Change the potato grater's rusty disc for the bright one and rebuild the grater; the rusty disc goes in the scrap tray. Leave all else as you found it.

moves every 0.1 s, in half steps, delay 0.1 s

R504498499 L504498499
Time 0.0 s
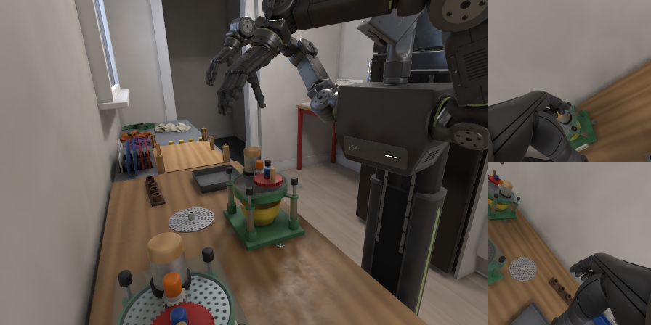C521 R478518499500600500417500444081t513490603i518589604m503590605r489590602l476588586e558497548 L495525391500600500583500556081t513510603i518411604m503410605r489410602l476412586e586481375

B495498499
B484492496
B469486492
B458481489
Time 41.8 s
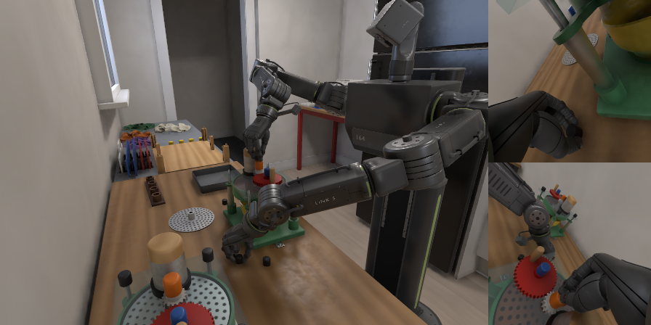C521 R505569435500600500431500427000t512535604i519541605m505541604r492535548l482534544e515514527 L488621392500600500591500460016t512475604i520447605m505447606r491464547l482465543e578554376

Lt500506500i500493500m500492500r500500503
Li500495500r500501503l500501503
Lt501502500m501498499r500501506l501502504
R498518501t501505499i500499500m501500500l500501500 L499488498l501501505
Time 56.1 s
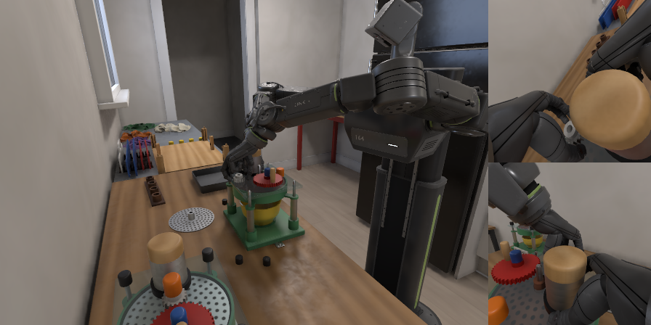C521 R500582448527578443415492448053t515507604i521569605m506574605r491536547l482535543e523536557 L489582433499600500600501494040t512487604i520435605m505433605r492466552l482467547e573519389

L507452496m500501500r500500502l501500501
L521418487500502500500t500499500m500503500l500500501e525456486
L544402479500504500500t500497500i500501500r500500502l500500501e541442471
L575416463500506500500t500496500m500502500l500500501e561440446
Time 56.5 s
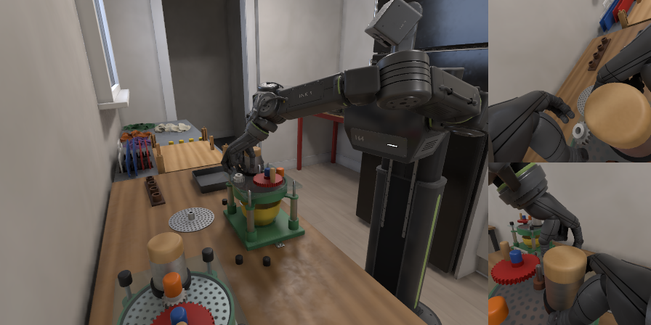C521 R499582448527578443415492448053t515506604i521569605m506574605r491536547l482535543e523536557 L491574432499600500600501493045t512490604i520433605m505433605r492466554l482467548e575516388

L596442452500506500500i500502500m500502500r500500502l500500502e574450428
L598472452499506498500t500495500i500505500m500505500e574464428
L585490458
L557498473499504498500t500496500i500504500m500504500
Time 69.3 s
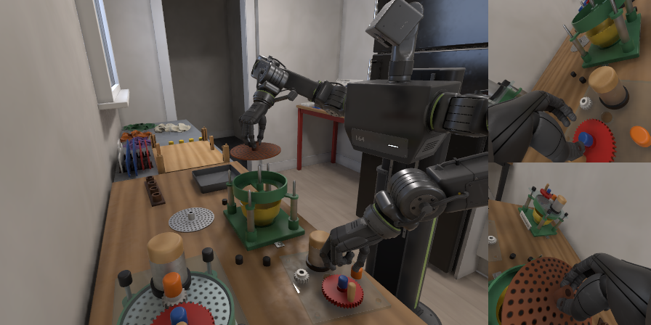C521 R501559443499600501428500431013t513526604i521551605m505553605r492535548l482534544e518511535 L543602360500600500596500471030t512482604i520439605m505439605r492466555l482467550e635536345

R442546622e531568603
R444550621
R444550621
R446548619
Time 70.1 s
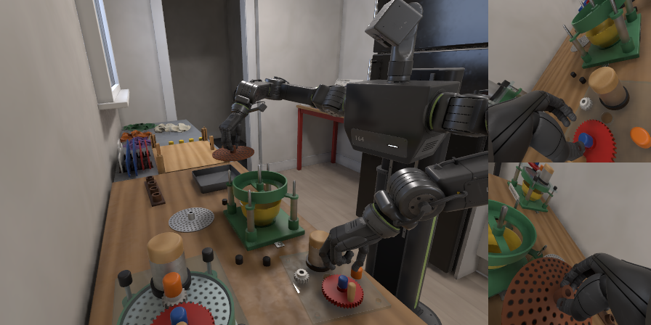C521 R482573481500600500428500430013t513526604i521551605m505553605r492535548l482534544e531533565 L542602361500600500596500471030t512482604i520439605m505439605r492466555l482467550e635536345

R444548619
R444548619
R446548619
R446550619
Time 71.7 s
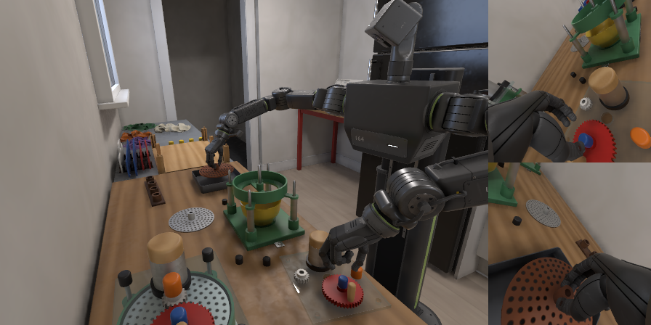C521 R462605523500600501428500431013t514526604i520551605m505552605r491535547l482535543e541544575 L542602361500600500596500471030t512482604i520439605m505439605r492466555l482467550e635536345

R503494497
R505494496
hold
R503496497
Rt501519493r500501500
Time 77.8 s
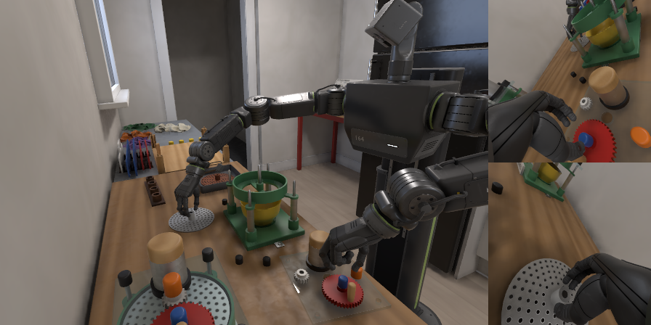C521 R448617446499600500448500414026t513520604i520558606m506558605r492534555l482533550e508548516 L542602361500600500596500471030t512482604i520439605m505439605r492466555l482467550e635536345

Rt499500500i500494500m499500500
Rt501506498i499497499m499497498r500500499l500500499
Rt502514495i499494497m499493496r500500498l500500498
Rt503521492i498492496m500490495r500500497l501500498
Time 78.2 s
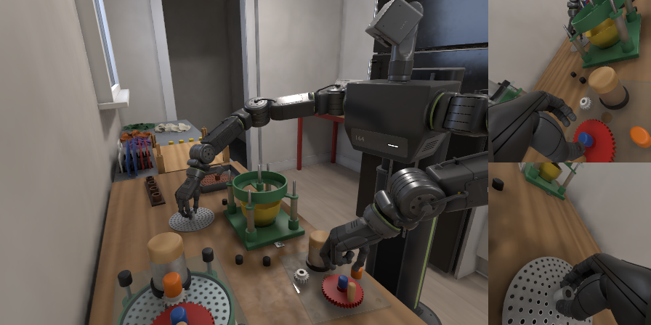C521 R448618446499600500448500414016t512524605i520551606m505553605r492534555l482533550e508549516 L543602361500600500596500471030t512482604i520439605m505439605r492466555l482467550e635536345

Rt502519493m500491496l501500498
Rt502519493i498491497m500490496r500500498l501500498
Rr500500498
R502486501t501519493r500500498l500500498
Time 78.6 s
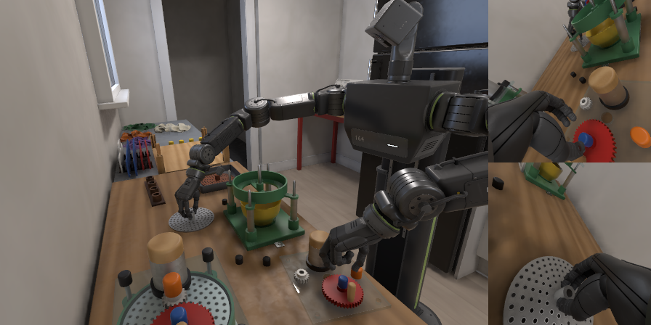C521 R448619446499600500448500414013t513526604i520551605m505553605r492533552l482533547e508549516 L542602361500600500596500471030t512482604i520439605m505439605r492466555l482467550e635536345

R502462501
R502428501r500500498l500500498
R502394501e499444517
R504372501e500434515
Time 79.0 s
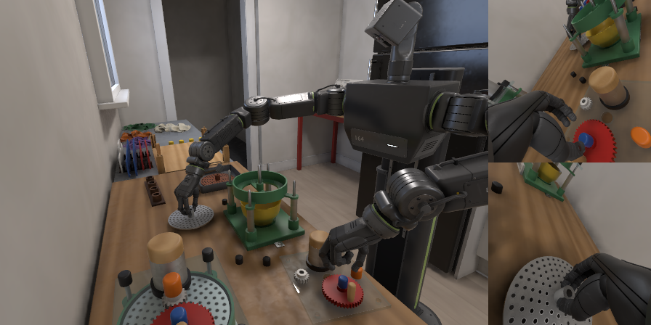C521 R447614446499600500448500414013t513526604i520551605m505553605r492533550l482533545e508547517 L542602361500600500596500471030t512482604i520439605m505439605r492466555l482467550e635536345

R506362500r500501498l500501499e502434514
R516362499e505434517
R530364495e511432522
R552374493
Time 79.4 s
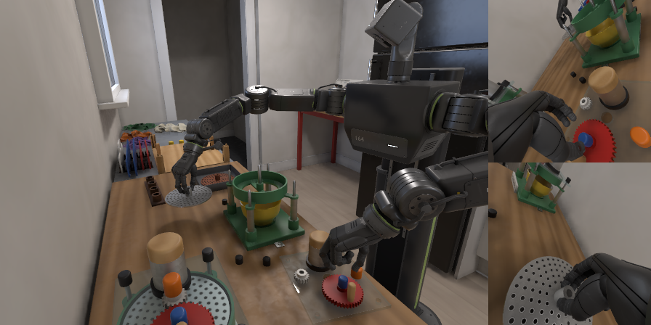C521 R448594446499600500448500414013t513526604i520551605m505553605r492534548l482534544e509536521 L542602361500600500596500471030t512482604i520439605m505439605r492466555l482467550e635536345

R576388488
R599408483r500501499l500501499
R615428480
R627446479e519452530
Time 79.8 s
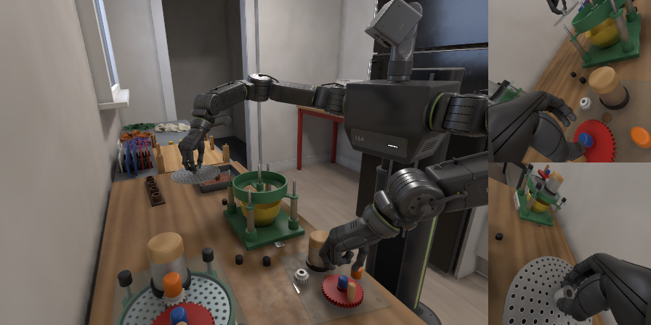C521 R458576444499600500448500414013t513526604i520551605m505553605r492534548l482534543e511525527 L542602361500600500596500471030t512482604i520439605m505439605r492466555l482467550e635536345

R631456478e520454523
R635462476r499501500
R635466478
R637466478
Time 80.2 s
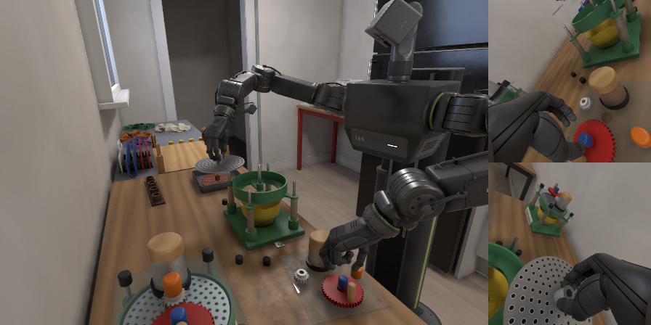C521 R478568440498600500448500415013t513526604i520551605m505553605r492535547l482535543e514518531 L542602361500600500596500471030t512482604i520439605m505439605r492466555l482467550e635536345

R637470478
R619486479e509468487
R588514486e504482484
R552530493
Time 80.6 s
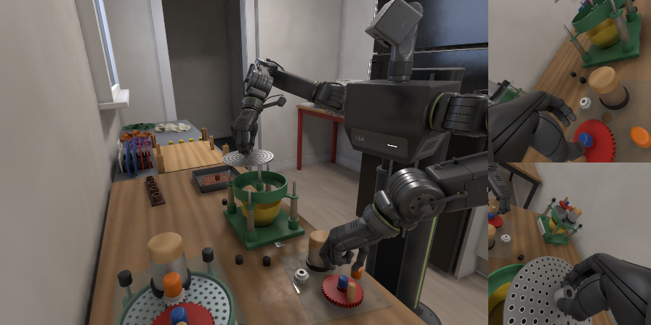C521 R499563437498600500448499415013t513526604i520551605m505553605r491536547l482535543e517512532 L542602361500600500596500471030t512482604i520439605m505439605r492466555l482467550e635536345

hold
R511512501
hold
hold
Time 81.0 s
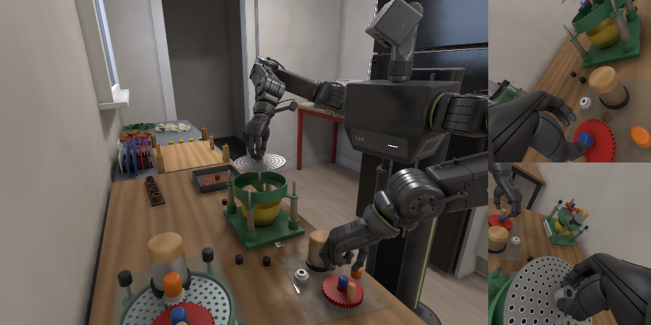C521 R505567435499600500448500414013t513526604i520551605m505553605r491536547l482535543e517512531 L542602360500600500596500471030t512482604i520439605m505439605r492466555l482467550e635536345

hold
hold
R498500501
R496500501
R496504501
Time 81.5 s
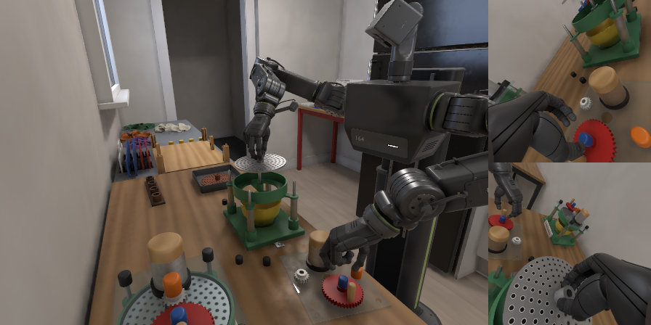C521 R505567435499600500448500414013t513526604i520551605m505553605r491536547l482535543e516512530 L542602360500600500596500471030t512482604i520439605m505439605r492466555l482467550e635536345

R499506502
R501508502
R502510501
R502510501
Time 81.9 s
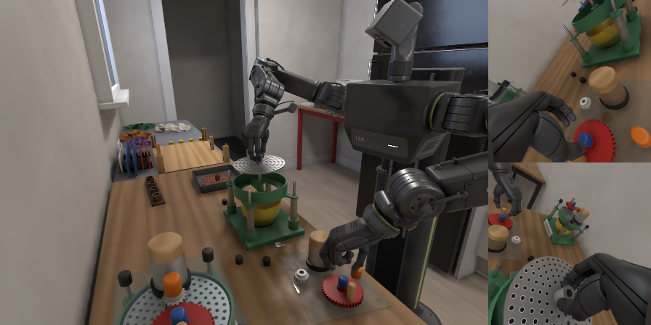C521 R505568435499600500448500414013t513526604i520551605m505553605r491536547l482535543e516512530 L542602361500600500596500471030t512482604i520439605m505439605r492466555l482467550e635536345

R502510501
hold
hold
hold
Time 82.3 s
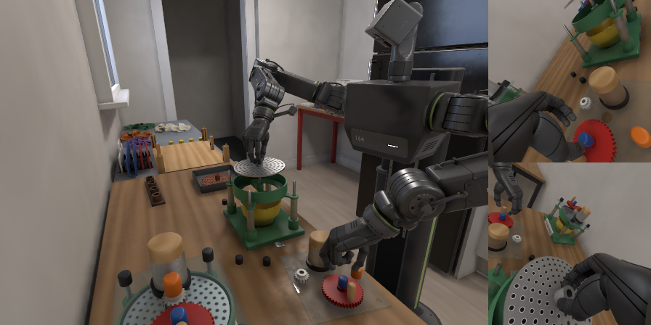C521 R505570435499600500448500414013t513526604i520551605m505553605r491536547l482535543e516513530 L542602360500600500596500471030t512482604i520439605m505439605r492466555l482467550e635536345

hold
R503520503
R503542503
R503560503
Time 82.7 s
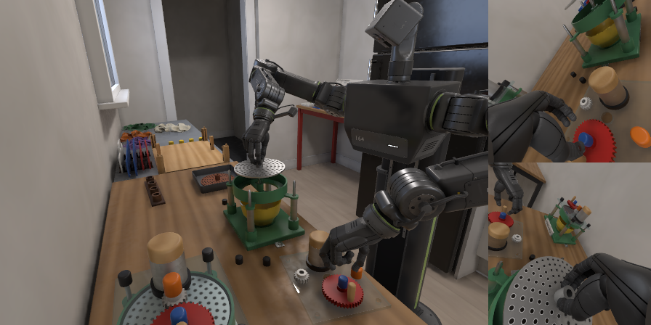C521 R505572435499600500448500414013t513526604i520551605m505553605r491536547l482535543e516513530 L543602361500600500596500471030t512482604i520439605m505439605r492466555l482467550e635536345

R503562503
R503548503e491516490
R505534503t500514495i499493498m500492497
R505518503t500505499i500498499m500497499
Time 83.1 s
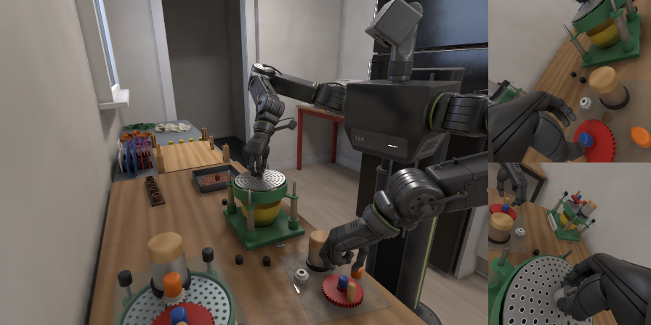C521 R505581436499600500448500414013t513526604i520551605m505553605r491536547l482535543e514518529 L542602360500600500596500471030t512482604i520439605m505439605r492466555l482467550e635536345

R502510501t500499500i500501500m500501500
Rt500499500i500501500m500501500
Rt501498500i500502500m500501500
Rt501498500i500502500m500502500
Rt500495500i500506500m500506500r500499501l500500501
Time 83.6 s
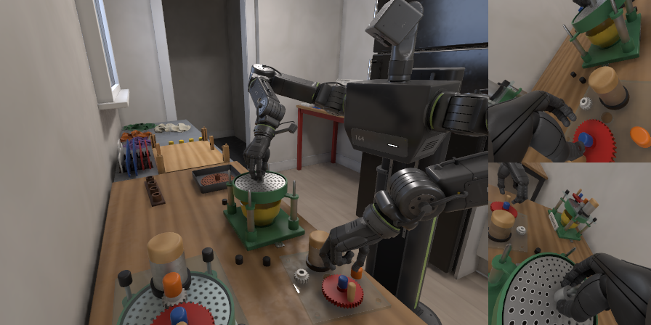C521 R505583436499600500448500414018t512524604i520553605m505555605r491536547l482535543e513518528 L543602361500600500596500471030t512482604i520439605m505439605r492466555l482467550e635536345

Rt500494500i500507500m500506500r500498503
Ri500506500r500499505l501498504
Rl501497504
R502486501r500500502l501499504
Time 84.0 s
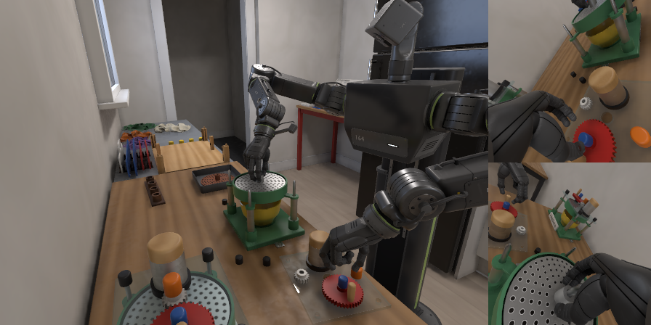C521 R505583436499600500448500414030t513518604i520560605m505561605r491534550l482534545e513518528 L542602360500600500596500471030t512482604i520439605m505439605r492466555l482467550e635536345

R502460501r500500502l500500503
R502428501
R502396501r500500502
R514386490494506495500r500500502e520454503
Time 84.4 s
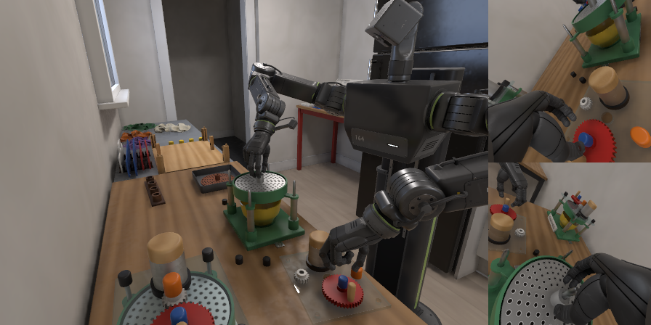C521 R505578436499600500448500414031t513517604i520561605m505561606r491534553l482533549e514516529 L542602360500600500596500471030t512482604i520439605m505439605r492466555l482467550e635536345

R530398466487514491500e516454485
R549436441479522485500e506466458
R563484418476526482500e497478434
R573522407473528481500t500494500i500506500m500506500
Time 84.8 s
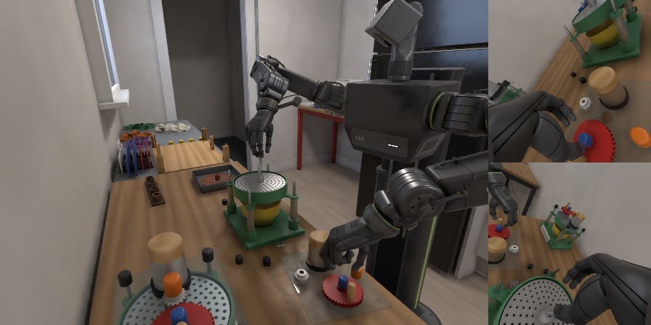C521 R509562431503600495443497418031t513517604i520561605m505561606r491534555l482533549e517509528 L543602361500600500596500471030t512482604i520439605m505439605r492466555l482467550e635536345

R577542402471528481500t500489500i500511500m500511500
R581548401471526481500t500484500i500516500m500516500
R581550401471526481500t500485500i500515500m500515500l500500501
R578558406471528481500
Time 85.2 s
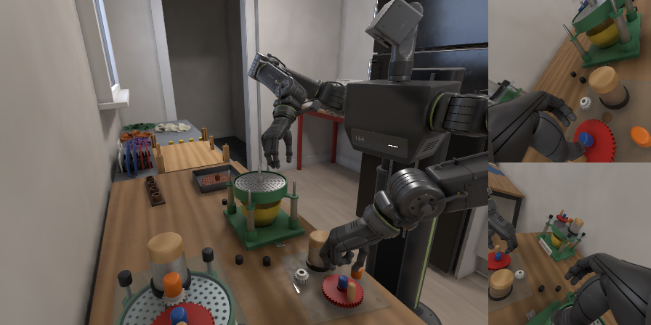C521 R520567415511597480430493428053t513507604i520572606m505572606r491534555l482533549e515509513 L542602360500600500596500471030t512482604i520439605m505439605r492466555l482467550e635536345

R572570412470528482500e490566388
R559590430470528482500e488588405
R539612455470528482500e484610434
R521628481470528482500e482632461
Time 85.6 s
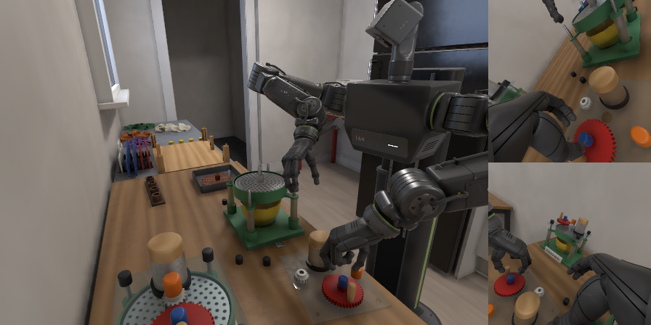C521 R532577400516592463420490441072t513497604i520582605m505582606r491534555l482533550e513518496 L543602360500600500596500471030t512482604i520439605m505439605r492466555l482467550e635536345

R508638498471530481500e484646482
R504630505472526483500e494642493
R502614508477522486500e500620500
R502582506483516491500
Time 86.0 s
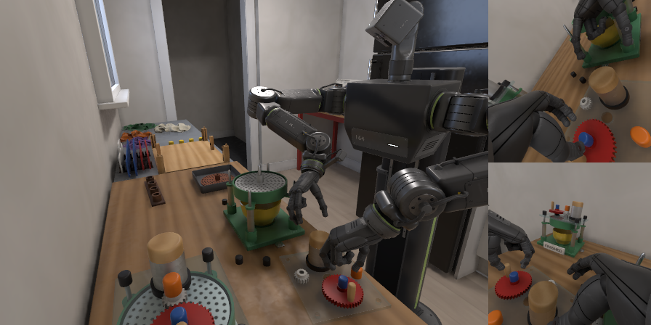C521 R534598396518583447410491456072t513497604i520582605m505582606r491534555l482533550e510540491 L542602360500600500596500471030t512482604i520439605m505439605r492466555l482467550e635536345

R502546506
hold
hold
hold
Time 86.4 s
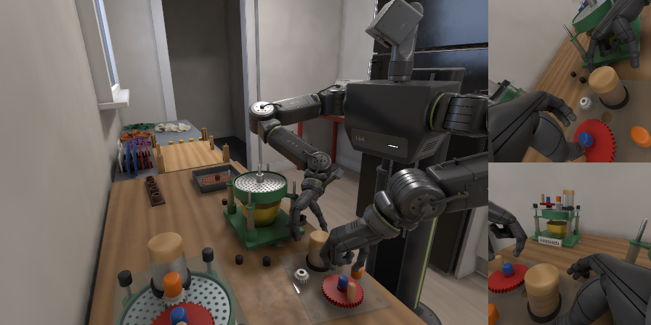C521 R535608396517578440407492463072t513497604i520582605m505582606r491534555l482533550e511551491 L543602360500600500596500471030t512482604i520439605m505439605r492466555l482467550e635536345

hold
R502504493
R505512482 L501500502
R509530468 L502510499
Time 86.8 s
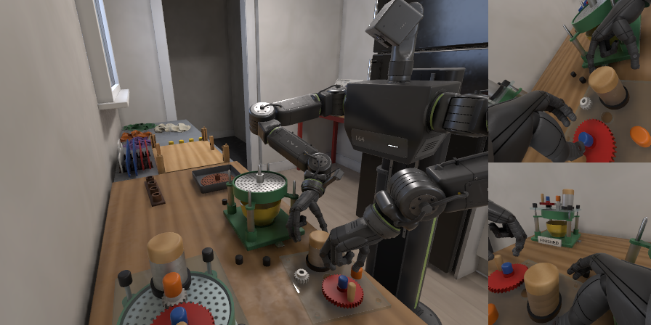C521 R535609396517578440407492463072t513497604i520582605m505582606r491534555l482533550e511551491 L543602360500600500596500471030t512482604i520439605m505439605r492466555l482467550e635536345

R511546459500498500500 L503524497
R511548461e521534458 L503536497500498500500
R511542467e519528465 L502542499t500498500i500502500m500502500
R508532479e515518473 L501540504t500496500i500505500m500504500
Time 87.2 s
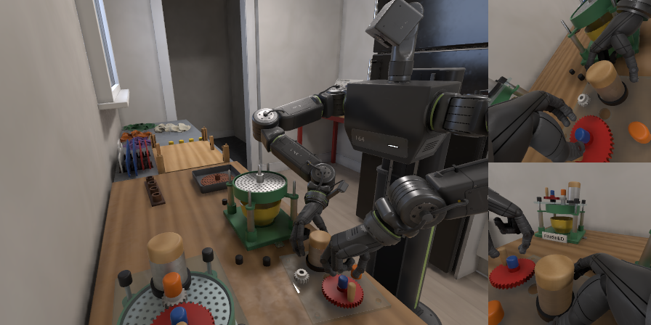C521 R536616390518578440408492463072t513497604i520582605m505582606r491534555l482533550e514556485 L543606360500600500596500472030t512482604i520440605m505439605r492466555l482467550e635538345

R506522486t500504500i500497500m500498500e511516482 L501532504
R504514493t500510500i500492500m500492500e508518491 Lt500497500i500505500m500504500
R503508495t500513500i500488500m500489500e506520498 L501508504t500497500i500505500m500504500
Rt499511500i500489500m500489500 Li500505500m500504500
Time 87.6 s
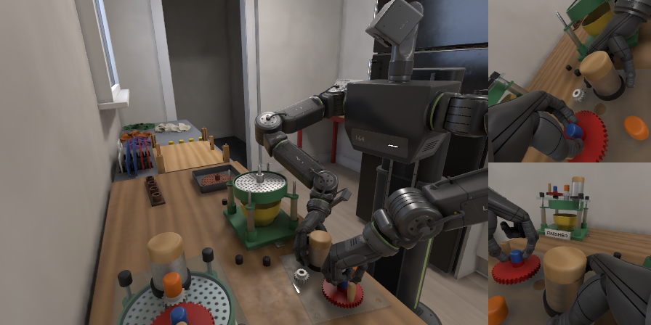C521 R537619387518578440408492462062t514502604i520576605m505577606r491534555l482533550e516559482 L543611360500600500596500472020t512478604i520445605m505444605r492466555l482467550e633540345

Rt498506500i500496500m500501500 L501500502t500497500i500505500m500504500
Rt498502500i499500500m499500500 Lt500497500i499505500m500499500
Rt499511500i499497500m499496499r500500499l501500499 Lt500497500i499502500m500499500
Rt499519499i499492500m499490499r500500497l501500498 Lt500497500i499500499
Rt500526497i499489499m500487498 Lt500498500i499504499m500502500
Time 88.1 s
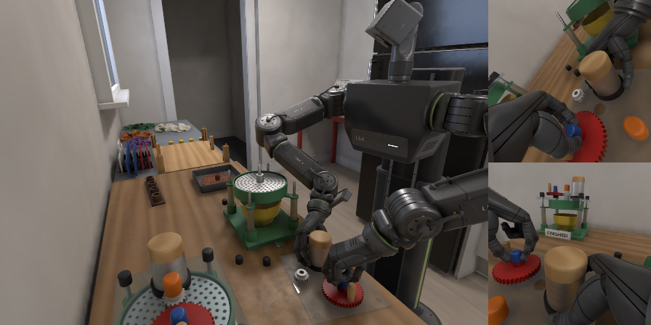C521 R537619387518578440408492462055t514505604i520571605m505576605r491534555l482533550e516560482 L543612360500600500596500472014t513475604i520450606m505446605r492466555l482467550e633540345

Rl501500498 Lt501491497i499509497m500506498r500500499l500500498
Ri499489498r500500498l501500498 Lt502483494i498513496m499509496r500500497
R501494502t499525496r500500498 L501492502t501486495i498510496m499507497
R501480502i499490499r500500498l500500498 L501478502t501488496i498509497r500500498l501500498
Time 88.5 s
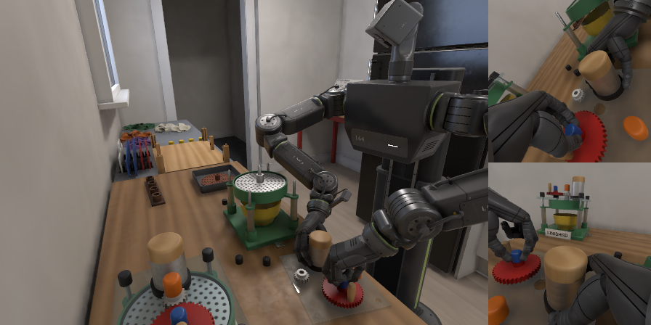C521 R537619387518578440408492462053t515506605i520569605m506574605r491534552l483533547e516560482 L543612360500600500596500472010t513472604i520451605m505448604r492466553l482467548e633540345

R501456502 L500454500t501486495i498510497r500500498
R501428502r500500498l500500498e489454503 L501428502t502483494i498511496m500507497r500500498l501500498
R502408506e487440504 L504408505t502481493i497513495m500508497r500500498l500500498
R502398506e487436506 L502396508r500500498l500500498
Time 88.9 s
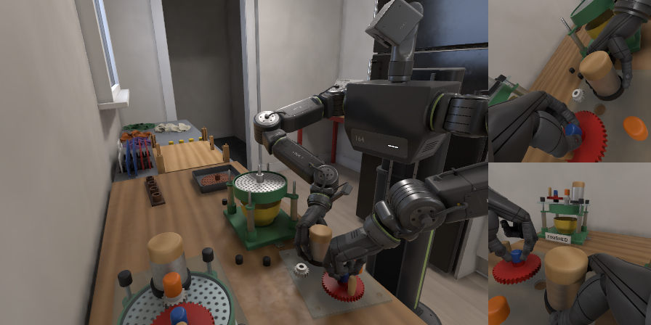C521 R537613386518578440408492463053t513507605i520570605m505575605r492534550l482533545e515557483 L543605359500600500596500472010t513472604i521451606m505448604r492466551l483467546e635538345

R501392510i499489499m500486498r500501498l500501499e488432510 L500390508t502480492i497514494m500509496r500500498l500500498
R496392516e487430519 L496390514r500499498l500499498
R490394524e486430529 L490392524e495458506
R483400534500498500500e486434544 L486398536500498500500e491468505
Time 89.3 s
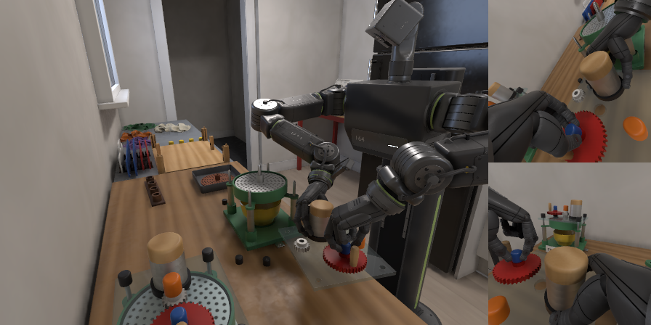C521 R537596387518578440408492463053t513507605i520570605m505575605r492535548l482534544e513546484 L542588361499600500596501472010t513472604i521451606m505448605r492466548l482467544e637533345

R476406547t502524496r500501499l500501499e484438559 L479404548e473454508
R469414557500496500500e484444574 L472412559500496500500i497514495r499499499l500499499e464454511
R462422568500494500500e485448588 L466422569500496500500e452452514
R457432573e487456598 L464432575499494498500e448456515
